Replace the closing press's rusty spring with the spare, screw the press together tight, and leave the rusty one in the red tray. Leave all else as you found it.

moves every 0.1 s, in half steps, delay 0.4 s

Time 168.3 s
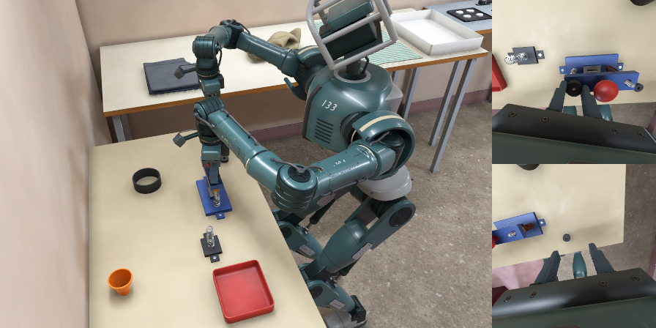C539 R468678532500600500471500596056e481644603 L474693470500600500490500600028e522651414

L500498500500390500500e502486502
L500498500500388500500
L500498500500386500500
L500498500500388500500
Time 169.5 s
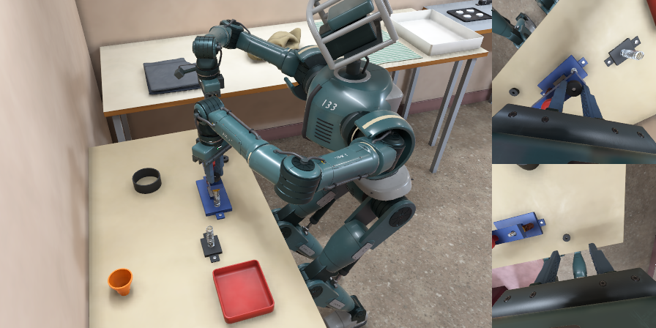C539 R468678532500600500471500596056e481644603 L474693470500600500448501415028e524645413

L500496500498386500500e506476504
L500496500498388500500
L500496500498388500500
L500496500500388500500
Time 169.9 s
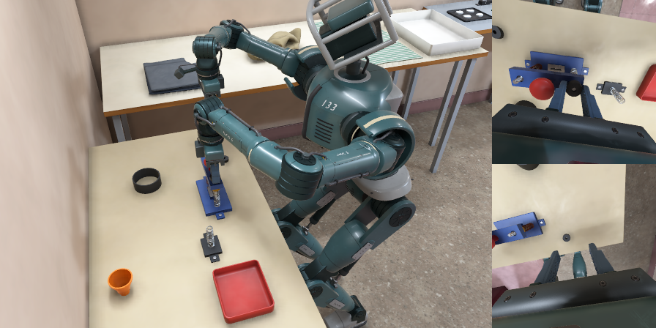C539 R468678532500600500471500596056e481644603 L474692470500600500538500408028e525641414

L500496500500388500500e504480506
L500498500498396500500
L500500500500436500500
L500500498500476500500
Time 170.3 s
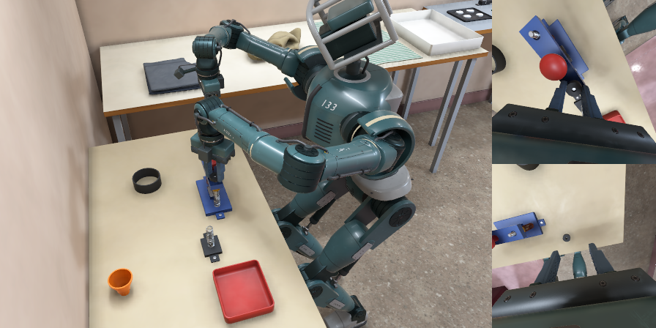C539 R468678532500600500471500596056e481644603 L474692470500600500595500467028e526638415

hold
hold
L500492500
L502482500
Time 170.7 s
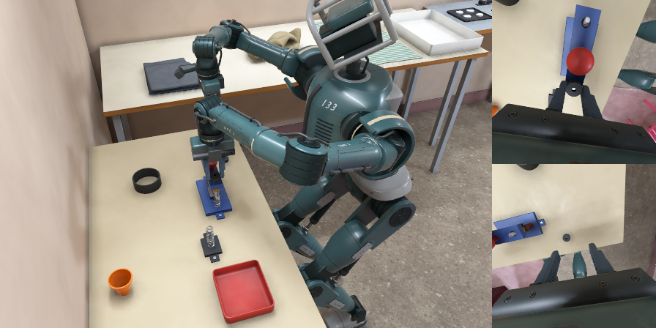C539 R468678532500600500471500596056e481644603 L474692470500600500596500526028e526635415

L506470496500502500500
L514470489500506500500
L531494475500516500500
R500500498 L548526460500524498500e540510452
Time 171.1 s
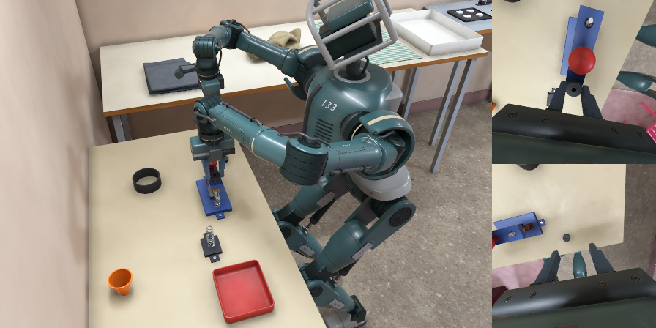C539 R468678532500600500471500596056e481644603 L474690470500600500596500527028e526634415

R500500490 L562546449500530498500
R501500476 L566550447500532500500
R502502456 L566554447500534500500
R503502434 L564558449500534498500
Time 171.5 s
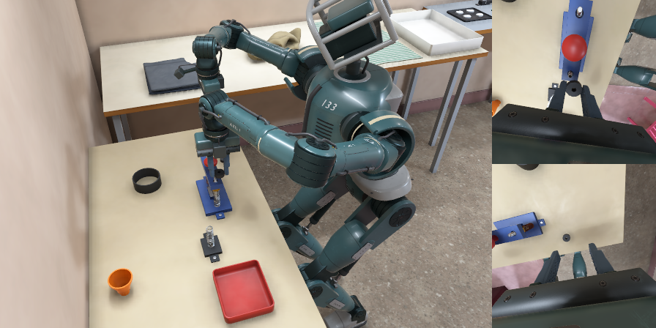C539 R468678532500600500471500596056e481644603 L480689465500600500599500516028e532634409

R504502414 L550562460500526498500
R503504400 L537564470500516500500
R505504392 L521562483500508500500e517524485
R505504394 L508558494
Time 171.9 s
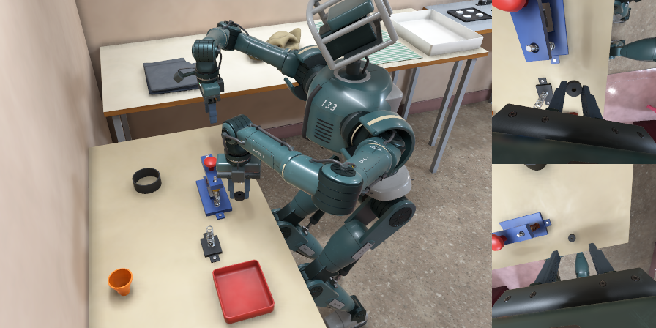C539 R468678525500600500471500596056e479643598 L493699455499600500600501494028e541639399

R504502404e500486406 L500546500
R502502414 L500534502
R503502430 L500524500
R504502446 L500518500
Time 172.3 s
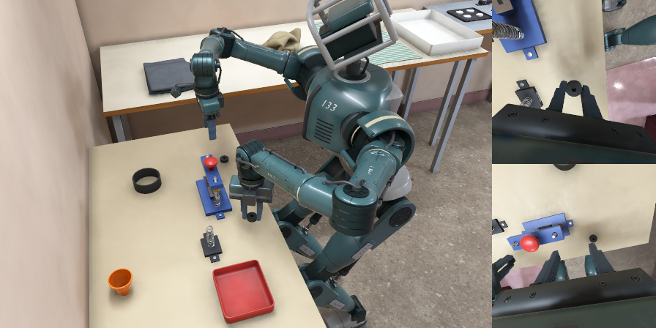C539 R469679503501600500471500596056e475641579 L499713449500600500599500483028e549647393

R502500466 L500514500
R501500480 L500512500
R500500492
R500500496
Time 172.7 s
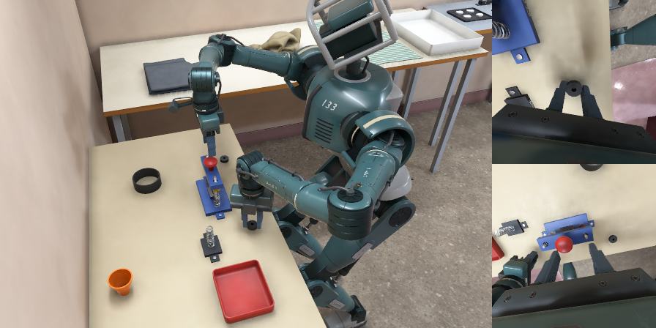C539 R470679486501600500471500596056e476639561 L499720449500600500599500483028e548650393

hold
R498500498
hold
hold
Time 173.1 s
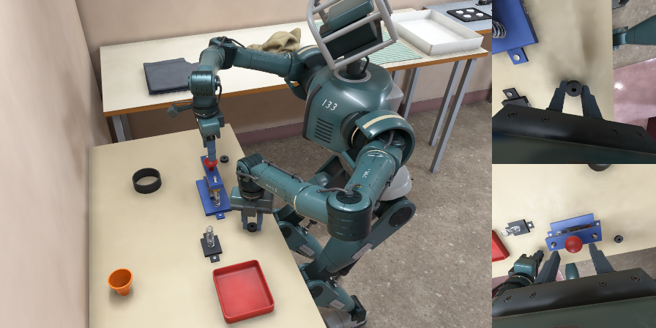C539 R470679482500600500471500596056e477639555 L499721449500600500599500483028e547651393

hold
R500506500 L500504500500500500512
R500514500
R500526500
R502536502 L500498502
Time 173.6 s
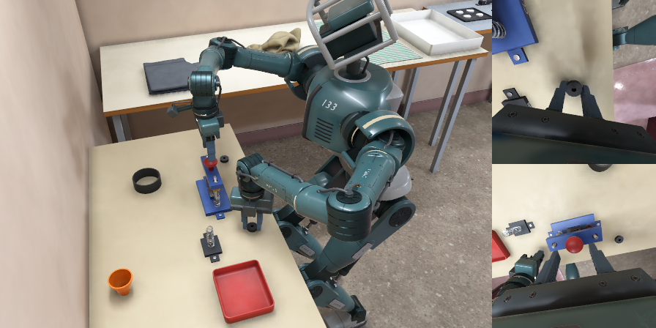C539 R470679482500600500471500596056e477639555 L499721449500600500599500483028e547651393

R502540502 L500488500
R502538500 L498476500
R502530500 L498456502
R500518500 L498442506
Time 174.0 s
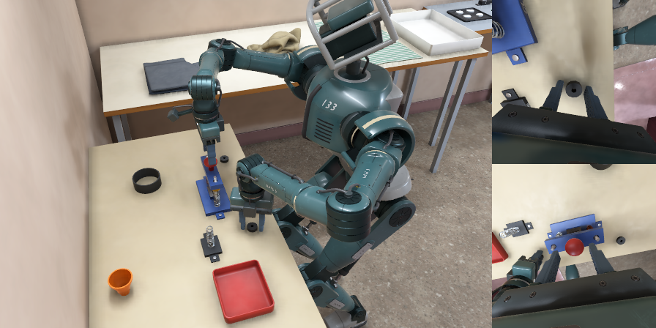C539 R470684482500600500471500596056e476642556 L500722449500600500599500483040e547651393

R500508500 L497444512496506504500
R500504500500500500470 L493456520492514508500
L489470525489522513500
L485478527487528515500e477474521
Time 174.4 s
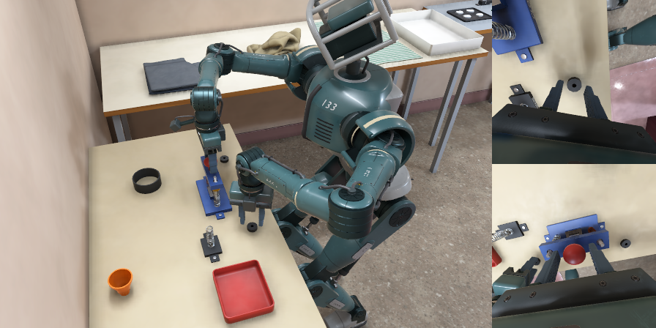C539 R470691482500600500471500596056e475645556 L499715450500600500599500483040e548649393

L485488529485530517500e473474525
R500498500 L483490533485530519500
R500490500 L484490537485530517500
R500478500 L484490539485530517500
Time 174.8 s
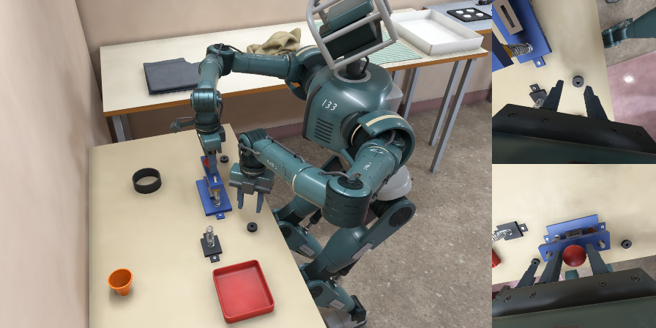C539 R470691482500600500471500596039e475645556 L497706455491599493595507468040e544642397

R500456500 L484490539485530519500
R500442500 L484490537485530519500
R498434506 L484490537483530517500
R495442520 L484490539485530517500
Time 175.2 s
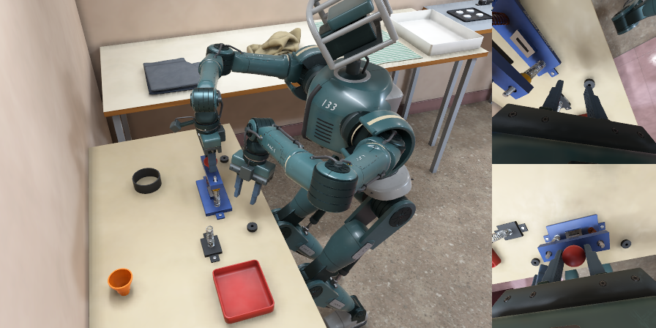C539 R470690482500600500471500596039e475644556 L494704463475596485584513447040e537638403

R488464551 L484492539485530519500
R482488581 L484492539485530519500e478480537
R479498599 L482494539485530517500
R479498603e500504596 L480494537485530517500
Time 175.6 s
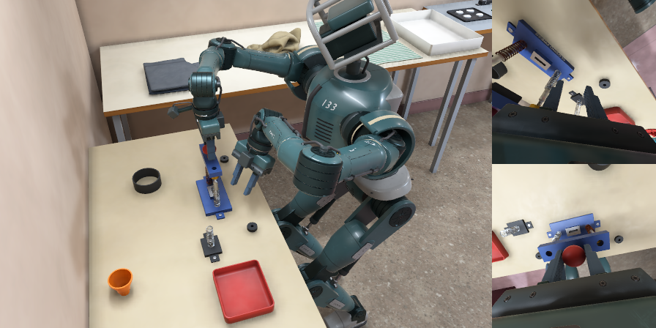C539 R470677484500600500471500596039e477639557 L490701471459589481567516428040e531635410

R479498601e508500596 L478498537485530519500
R477496601e518488593 L478502539485528519497
R477498603e522492591 L474504541485528517497
R479498603e524506587 L470508543485530517500
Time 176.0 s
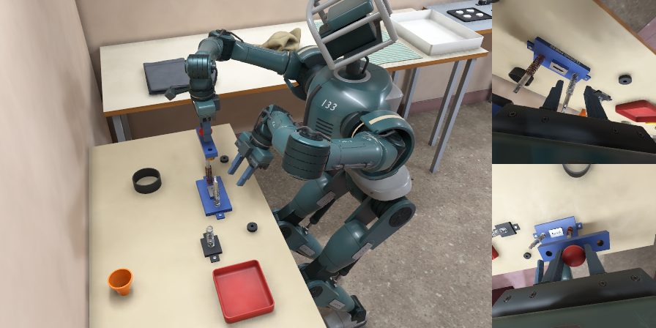C539 R466676504500600499471501596039e475640576 L486700479444581482547514413040e526631418

R480498591e523514575 L470512539487528515500
R482498583e523514563 L474514535487524515500
R485496565e520510549 L477510527491518512500
R490498550e516510535 L483508521492514508500
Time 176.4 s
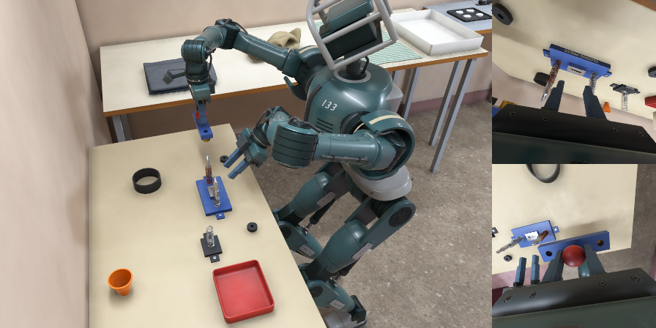C539 R461676526500600499471501596039e480639596 L480701488430570487525508404037e521631426

R494498534e511504522 L489506513494510506500
R495498520 L494504506498506504500
L496502502
R500498502 L498500502500502500500
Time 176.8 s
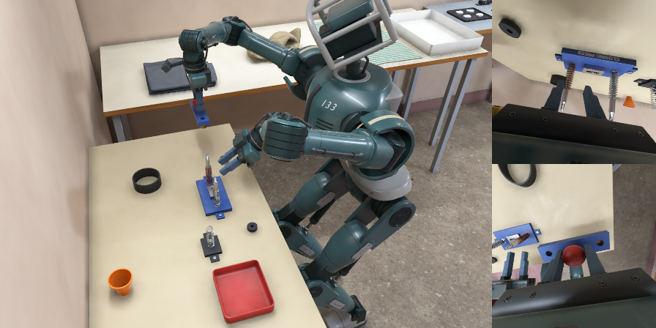C539 R458676541500600500471500596039e484642608 L475703494423563493510501401037e517632432

hold
hold
hold
hold
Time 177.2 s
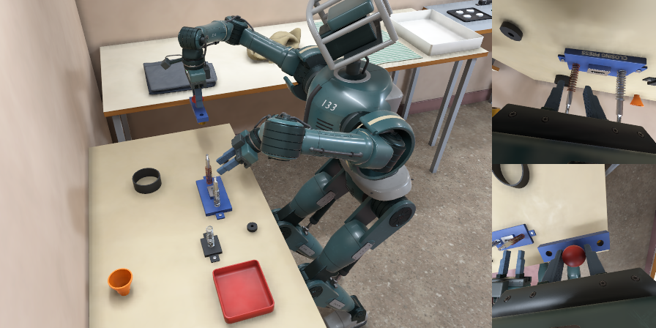C539 R457676543500600500471500596039e485643609 L474704495421562494508500400037e517633433

hold
L492506498
L484514499
L474522497
L466528498
L470524499e492514506
L480516501
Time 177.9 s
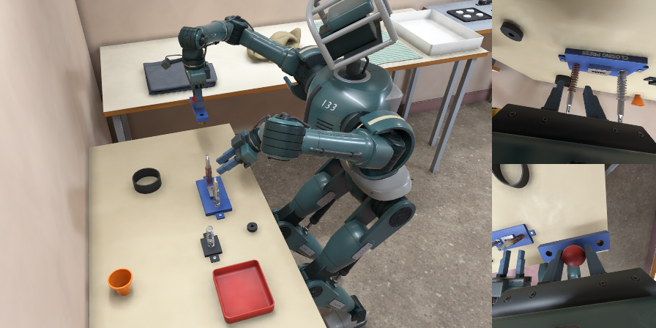C539 R457676544500600500471500596039e485643609 L473705495421562495507500400037e516634433

L490506498
hold
L500500500
L500500500500500500470
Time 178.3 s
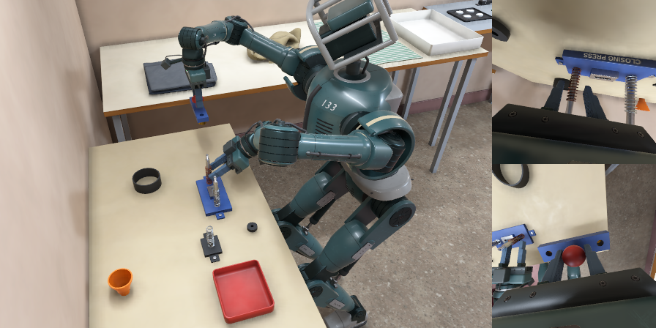C539 R457676543500600500471500596039e485643609 L467710495422562495507500400037e515637434

hold
L500500500
hold
hold
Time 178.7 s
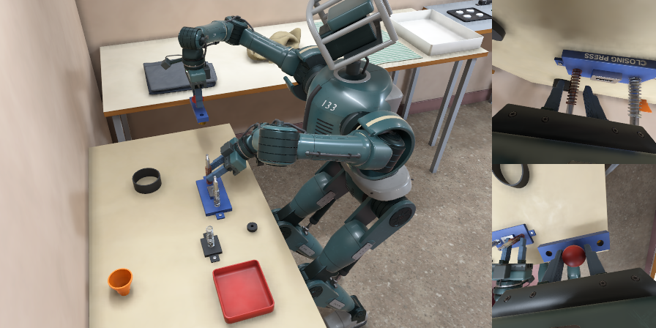C539 R457676543500600500471500596039e485643609 L466710495422562495507500400037e514638433

hold
hold
hold
L500490500
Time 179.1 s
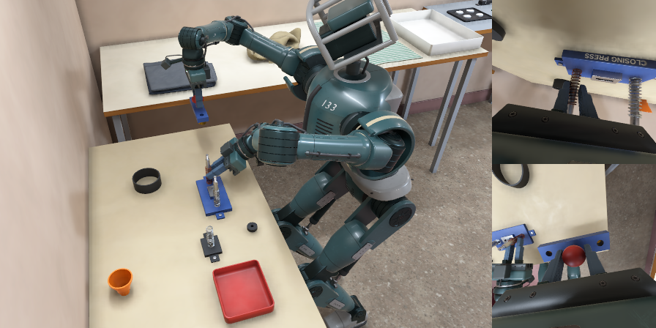C539 R457676543500600500471500596039e485643609 L466711495422562495507500400018e514638434

L500476500
L500454500
L500436500e522458491
L500424500e528450491
L500418500e532450489
L500416500e534456488
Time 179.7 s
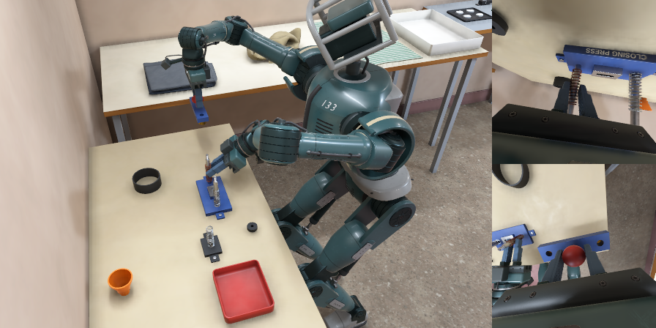C539 R457676543500600500471500596039e485643609 L466707495422562495507500400017e515636433

L500418498e533460486
L505434484502498494500e535470474
L508454466505494486500e536482462
L514478445511492477500e539498444
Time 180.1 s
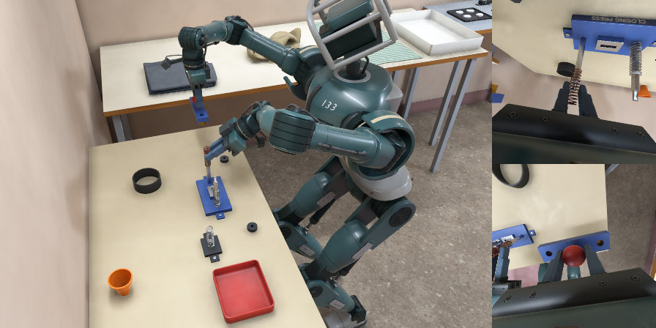C539 R457676543500600500471500596039e485643609 L466688495422562495507500400017e523624430

L519496431513490471500
L523506425513488467500
L524508423512488465500
L523506425515488467500
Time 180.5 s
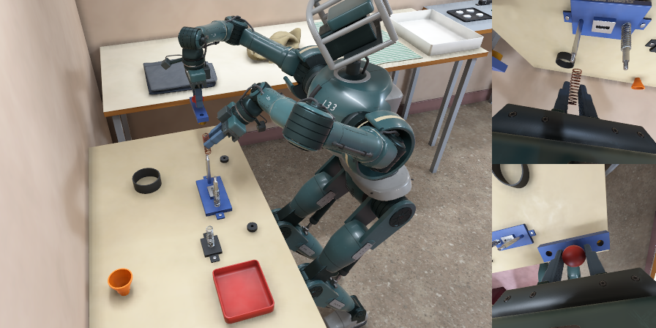C539 R457676543500600500471500596039e485643609 L467678490426567495510502401017e528620425

L522504423515488467500
L522506423512488465500e538522458
L525506427512488465500e532518466
L525508429513488467500e529522469
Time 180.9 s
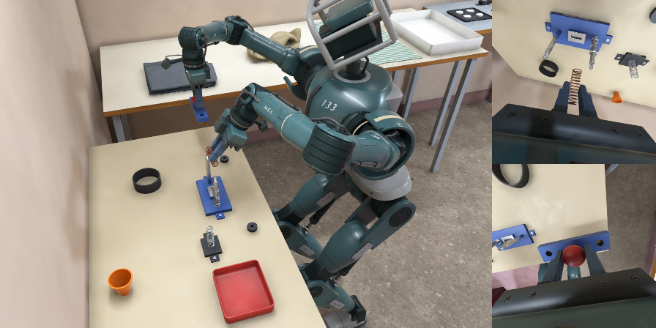C539 R457676543500600500471500596039e485643609 L473679472447585498521510403017e540625408

L523512427513490467500e525524473
L523518427513490467500
L523520427513488467500
L525524425513488467500
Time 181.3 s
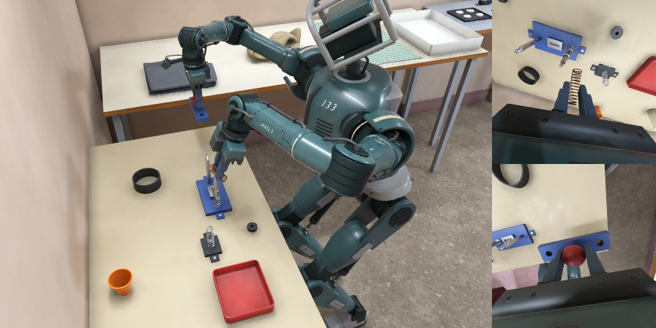C539 R457676544500600500471500596039e485643609 L477679458468595503531513406017e545629402

L525528425513488467500
L525534425512488465500
L523536427513490467500e502522492
L523536427513490467500e498522494
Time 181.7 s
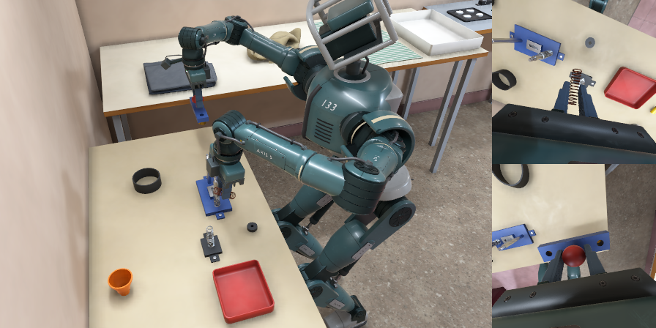C539 R457676543500600500471500596039e485643609 L483684440494599512543514411017e551637395

L523536427513488467500e492524496
L523538427513488467500e486522501
L521536429513488467500
L519532437511490471500
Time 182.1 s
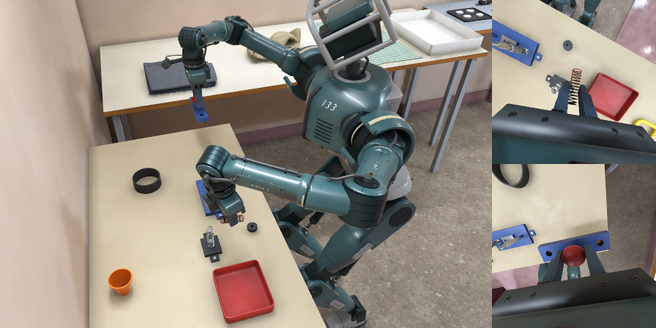C539 R457676543500600500471500596039e485643609 L488692423517596523553510416017e552642393

L517528443509492476500
L514522453507494480500
L510518463505496484500
L507512478504498490500
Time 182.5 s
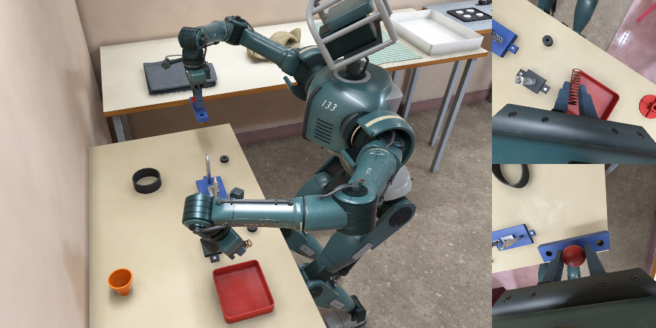C539 R457676543500600500471500596039e485643609 L492700408536587534562505422017e548648393

R500498500 L503506488502498494500
L502502494
L500500498500500498500
L500500498
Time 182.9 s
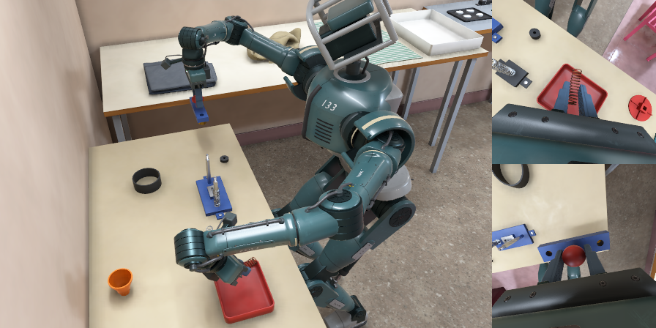C539 R457676543500600500471500596039e485643609 L495703400545580539565501424017e544652395

hold
hold
hold
hold
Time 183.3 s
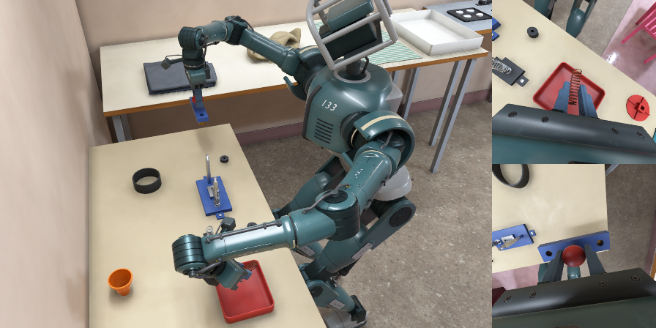C539 R457676543500600500471500596039e485643609 L495704399547579540565500424017e542653395

L500510500
L500522498
L498538494
L496550492e488516507
L496552492
L496544494
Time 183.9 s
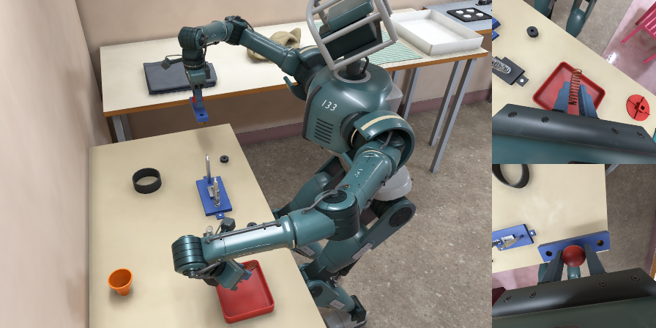C539 R457676543500600500471500596039e485643609 L495705399547579540565500424017e542653395

L498530496
L500520498
L500516500
L500514500
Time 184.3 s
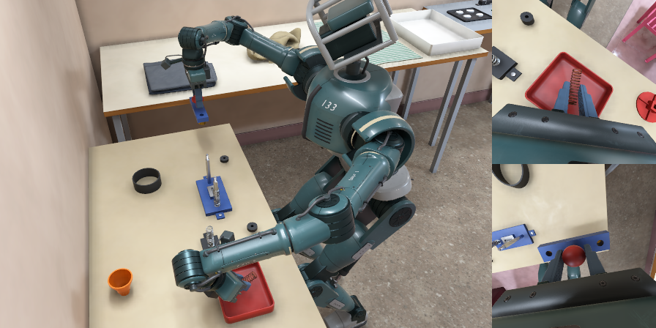C539 R457676543500600500471500596039e485643609 L494715397547579540565500424017e539658397

hold
hold
L500500500
L500498500500500500515
